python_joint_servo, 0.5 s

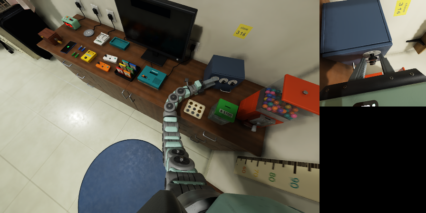R joints 43 8 -2 17 -101 -23 -1, 347 -600 116, -35 -93 11, 11 8 99, 40. Torso joints 239. Base. Camera 263 -36 741, 28 -23 -93, -64 -76 0
arm.servo_j([0.746, 0.131, -0.035, 0.292, -1.755, -0.406, -0.022])
arm.gripper.move(0.040)
torso.move(0.239)
base.move(0.000, 0.000, 0.000)

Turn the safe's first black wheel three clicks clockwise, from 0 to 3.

arm.servo_j([0.754, 0.130, -0.042, 0.297, -1.746, -0.404, -0.040])
arm.gripper.move(0.017)
